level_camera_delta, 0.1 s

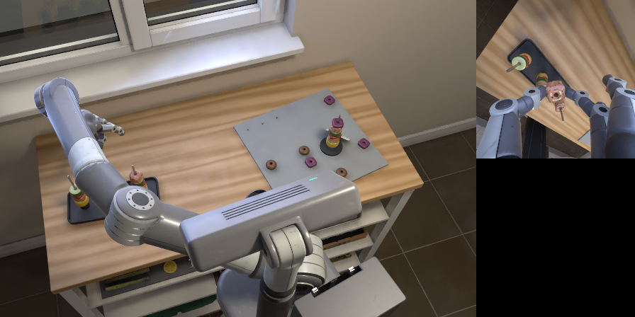R -431 1195 797, 6 99 9, 50 -11 86, 31, tips 0 -28 175, 30 95 176, 0 26 177, -30 95 176. Base. Camera 2266, 0 84 54, 100 0 0

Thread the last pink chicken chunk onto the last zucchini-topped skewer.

R458492462500487501485t500507498i500500500m500489497r500500500 B500500500
